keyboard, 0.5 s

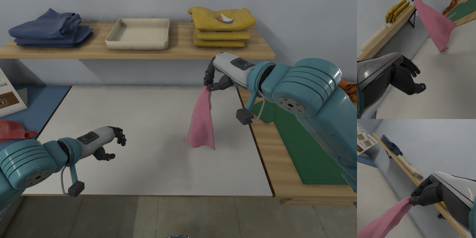R 85 277 358, -27 86 44, -44 -52 73, 0, tips 14 38 126, 19 54 126, 4 52 127. L -192 449 259, 13 97 23, -48 26 -84, 31, tips 15 -24 124, 21 -70 125, 4 -70 125. Base. Head 0 50. Camera 606, 0 76 65, 100 0 0

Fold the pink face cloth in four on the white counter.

R> a24 r62 w24 i3 q4 j2 x1
